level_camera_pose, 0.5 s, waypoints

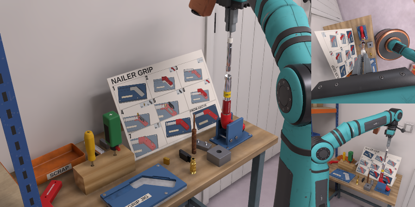R 219 416 1208, 0 100 0, 65 0 -76, 5. Base. Camera 1615, -2 49 87, 100 4 0
R555604552500600500565500424005 B500500500

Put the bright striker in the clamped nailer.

R555626552500600500565500424000
